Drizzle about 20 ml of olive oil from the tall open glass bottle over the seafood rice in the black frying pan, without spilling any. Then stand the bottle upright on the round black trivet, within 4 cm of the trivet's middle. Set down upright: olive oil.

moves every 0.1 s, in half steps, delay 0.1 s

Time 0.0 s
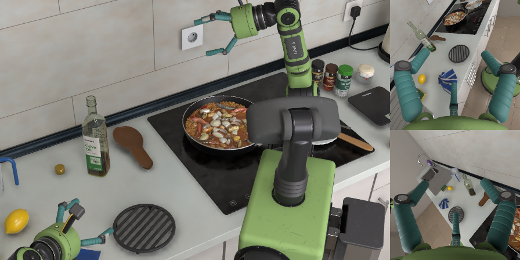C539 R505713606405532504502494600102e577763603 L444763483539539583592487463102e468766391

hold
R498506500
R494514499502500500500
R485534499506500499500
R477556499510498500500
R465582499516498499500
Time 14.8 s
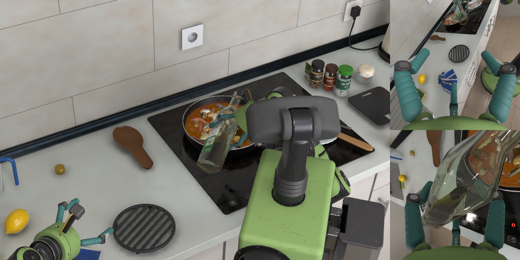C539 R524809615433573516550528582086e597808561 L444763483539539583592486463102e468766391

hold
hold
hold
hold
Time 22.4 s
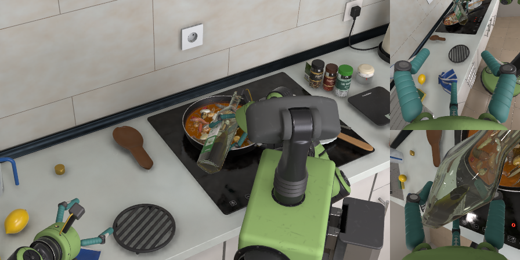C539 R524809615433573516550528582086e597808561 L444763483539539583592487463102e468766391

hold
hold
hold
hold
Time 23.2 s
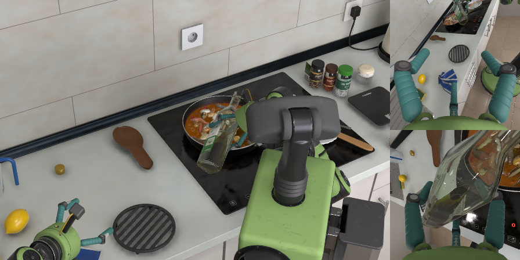C539 R524809615433573516550528582086e597808561 L444763483539539583592487463102e468766391

hold
hold
R498494498502500502500
R495492497507500505500
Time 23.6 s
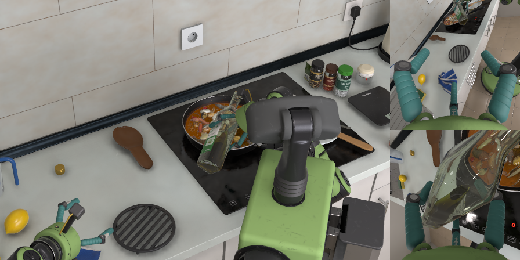C539 R524809615433573516550528582086e597808561 L444763483539539583592487463102e468766391

R487486495514498509500
R480482490521494514500
R470476484528490519500
R465472479535488521500
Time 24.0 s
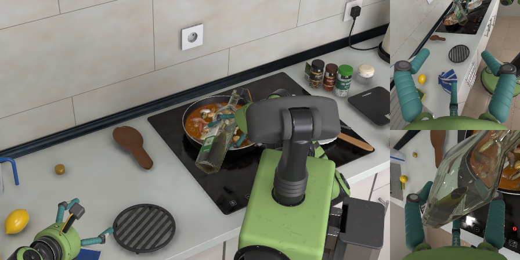C539 R522807615430569520548524584086e597809559 L444763483539539583592486463102e468766391

R457472472537486523500
R452472467539484522500
R447474462539482522500
R447476460539480522500
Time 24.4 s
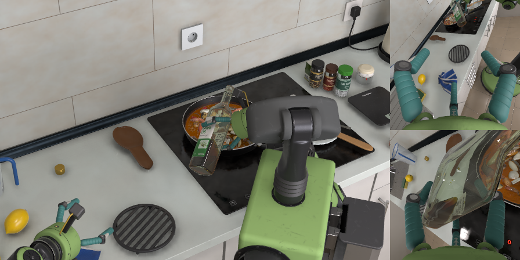C539 R516804611422556527540511591086e595813551 L444763483539539583592486463102e468766391

R444476457537478523500
R443478453537478521500
R440478447537476521500
R440482445539474519500
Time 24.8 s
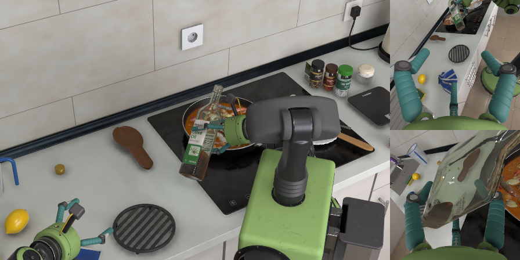C539 R505800604412538528527492596086e590818540 L444763483539539583592487463102e468766391

R439482443538472517500
R439484441538472517500
R438484437536470515500
R438486437536470515500
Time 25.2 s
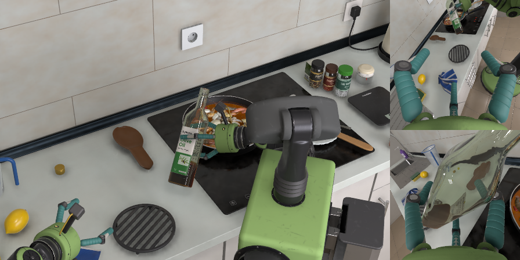C539 R497797596406525523516475596086e589819537 L444763483539539583592487463102e468766391

R438488435535468513500
R439490435535468511500
R441492435535466509500
R444492436532466508500
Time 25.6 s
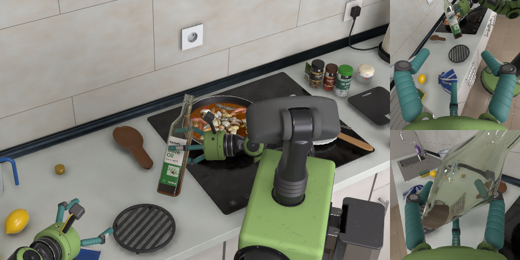C539 R487796586402515510503457590086e586820536 L444763483539539583592487463102e468766391

R446494436532466508500e478504533
R448494435532464506500e475504538
R452496434533464503500
R456498436533462501500
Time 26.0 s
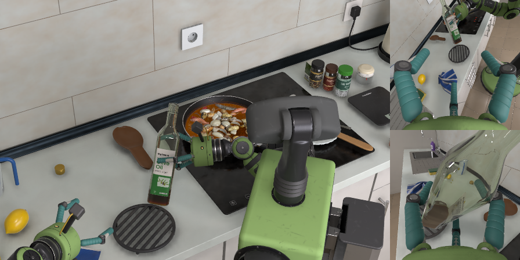C539 R477795576401510494489440579086e584821540 L444763483539539583592486463102e468766391

R460500437533462501500
R463502438531462500500
R465504442530462498500
R470506445530462496500
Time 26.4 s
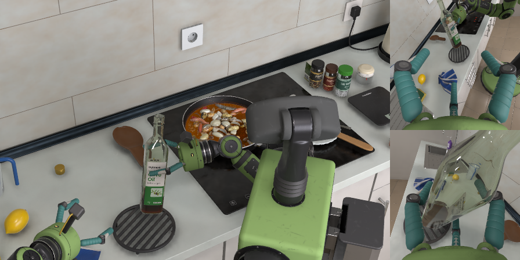C539 R470795564404513473473425561086e578820551 L444763483539539583592487463102e468766391

R476508452528464496500
R479510457525466495500
R482514463522470496500
R484518464517476494500
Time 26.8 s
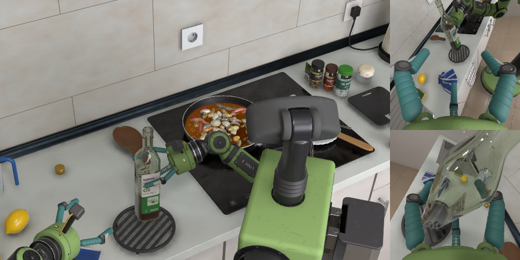C539 R465797556412520457461418542086e573818560 L444763483539539583592487463102e468766391

R486530470511484496500
R488538474
R492542483
R498536490e504510479
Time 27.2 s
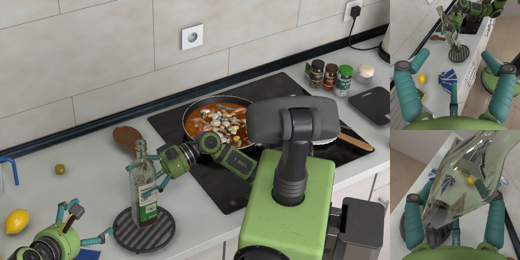C539 R463801552416525451456416532086e571817562 L444763483539539583592486463102e468766391

R500526498e503506485
R502516500e502504489
R500508500e501500496
Re500500498
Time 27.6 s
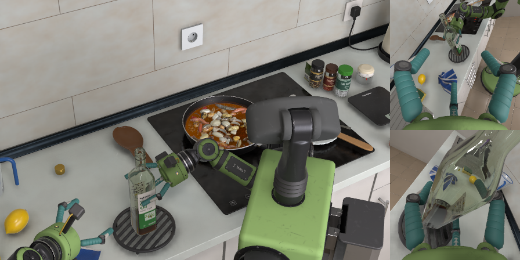C539 R463806551416525451456416532086e572819559 L444763483539539583592486463102e468766391

hold
hold
hold
R502504502500500498516
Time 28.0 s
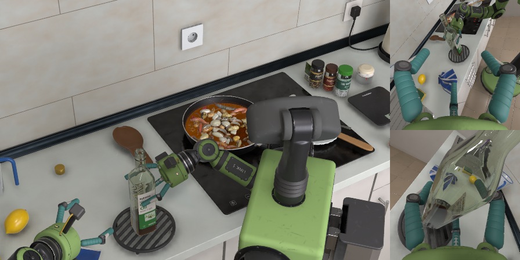C539 R463806551416525451456416532086e572819559 L444763483539539583592487463102e468766391

hold
R505502503
R507498505500500500500
R516494509
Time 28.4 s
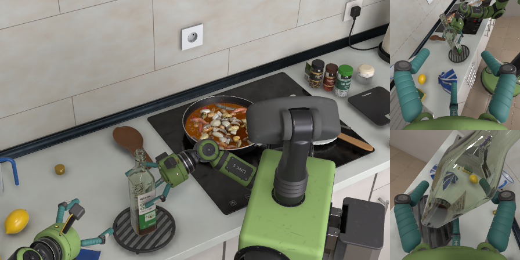C539 R463807551417526451455417532102e572819559 L444763483539539583592487463102e468766391

R528492515
R546486525
R563480536
R577476545
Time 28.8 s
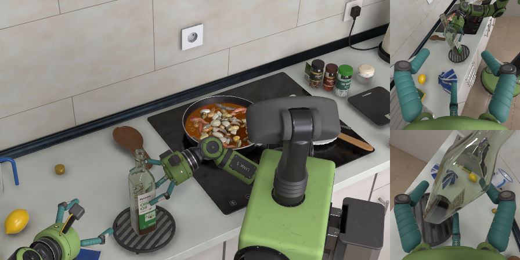C539 R466806553417526451455416532102e575818560 L444763483539539583592487463102e468766391

R584474548
R579474547
R570476541
R553482530
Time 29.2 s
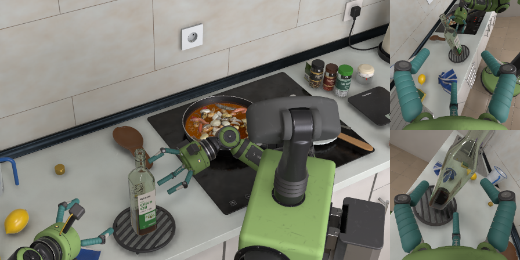C539 R479802560417526451455416532102e585814561 L444763483539539583592487463102e468766391

R537490521
hold
hold
hold
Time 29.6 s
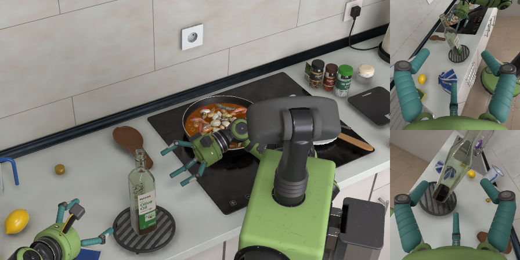C539 R486799565417526451455416532102e590812561 L444763483539539583592487463102e468766391

R500500500
hold
hold
hold
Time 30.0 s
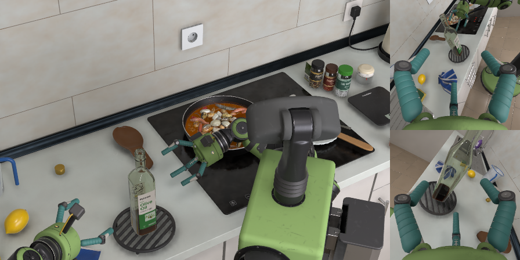C539 R487799565417526451455416532102e590812561 L444763483539539583592487463102e468766391

hold
hold
hold
hold
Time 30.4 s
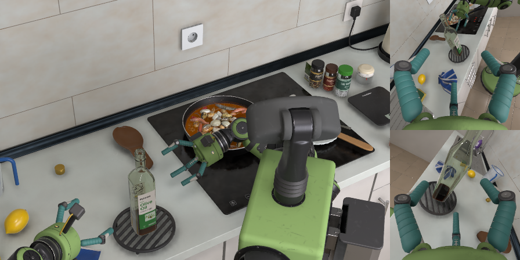C539 R487799565417526451455416532102e590812561 L444763483539539583592487463102e468766391

hold
hold
hold
hold
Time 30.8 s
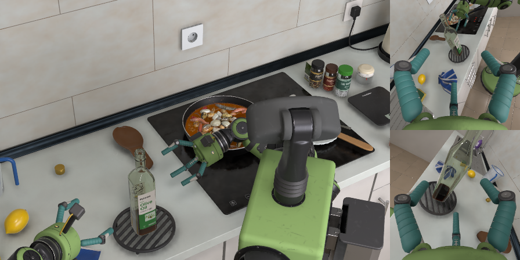C539 R487799565417526451455416532102e590812561 L444763483539539583592487463102e468766391

hold
hold
hold
hold
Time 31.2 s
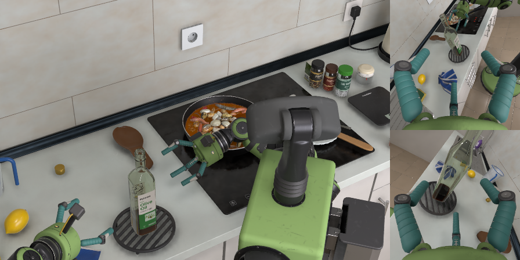C539 R487799565417526451455416532102e590812561 L444763483539539583592487463102e468766391

hold
hold
hold
hold
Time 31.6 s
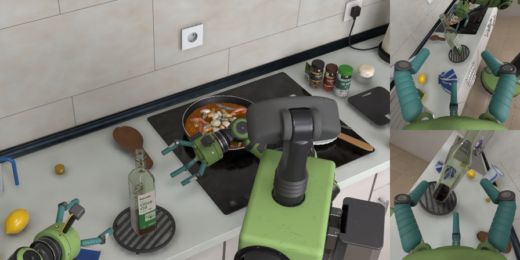C539 R487799565417526451455416532102e590812561 L444763483539539583592487463102e468766391

hold
hold
hold
hold
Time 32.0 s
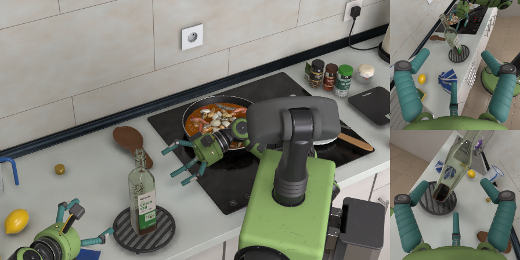C539 R487799565417526451455416532102e590812561 L444763483539539583592487463102e468766391

hold
hold
hold
hold
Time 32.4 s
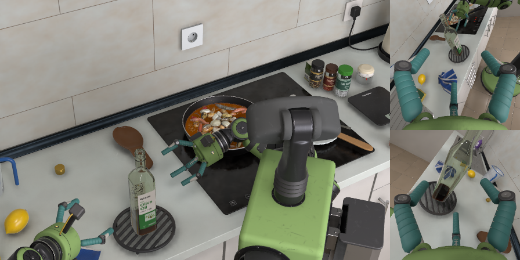C539 R487799565417526451455416532102e590812561 L444763483539539583592487463102e468766391

hold
hold
hold
hold
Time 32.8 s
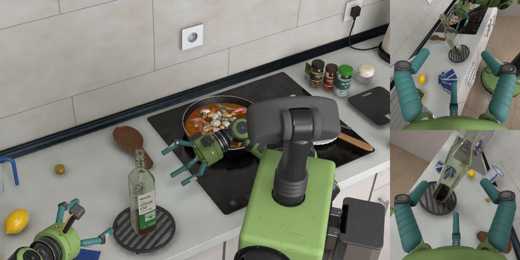C539 R487799565417526451455416532102e590812561 L444763483539539583592487463102e468766391

hold
hold
hold
hold
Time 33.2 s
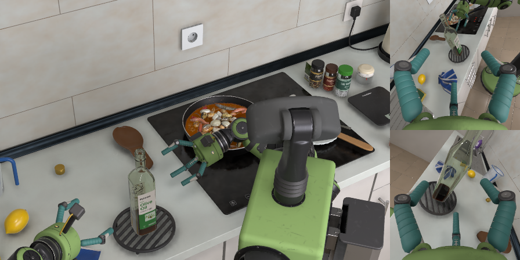C539 R487799565417526451455416532102e590812561 L444763483539539583592487463102e468766391

hold
hold
hold
hold
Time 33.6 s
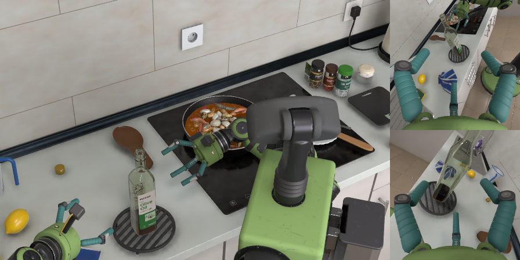C539 R487799565417526451455416532102e590812561 L444763483539539583592487463102e468766391

hold
hold
hold
hold
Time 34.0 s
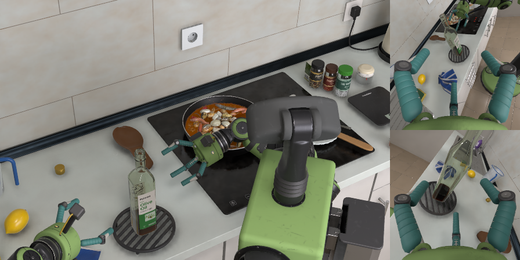C539 R487799565417526451455416532102e590812561 L444763483539539583592487463102e468766391

hold
hold
hold
hold
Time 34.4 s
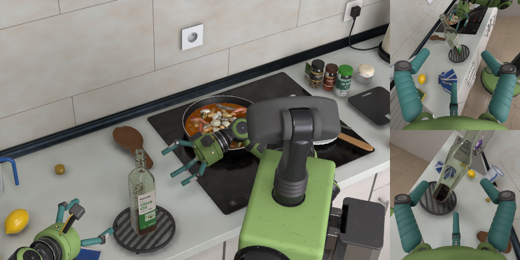C539 R487799565417526451455416532102e590812561 L444763483539539583592487463102e468766391

hold
hold
hold
hold
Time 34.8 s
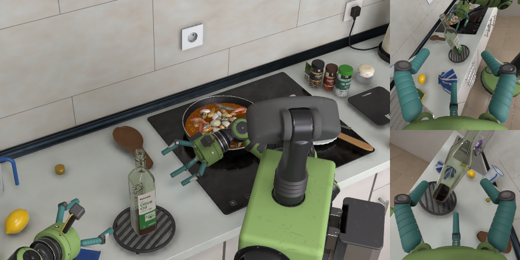C539 R487799565417526451455416532102e590812561 L444763483539539583592487463102e468766391

hold
hold
hold
hold
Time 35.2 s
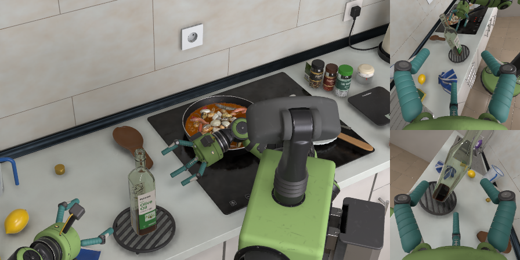C539 R487799565417526451455416532102e590812561 L444763483539539583592487463102e468766391

hold
hold
hold
hold
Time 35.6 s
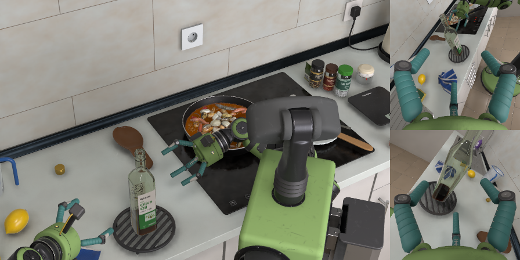C539 R487799565417526451455416532102e590812561 L444763483539539583592487463102e468766391

hold
hold
hold
hold
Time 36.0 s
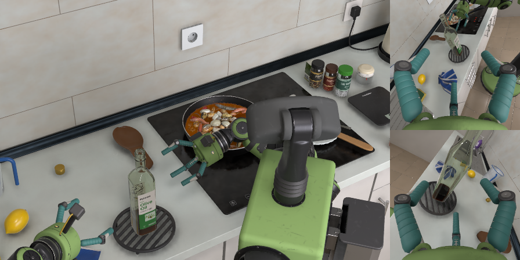C539 R487799565417526451455416532102e590812561 L444763483539539583592487463102e468766391

done
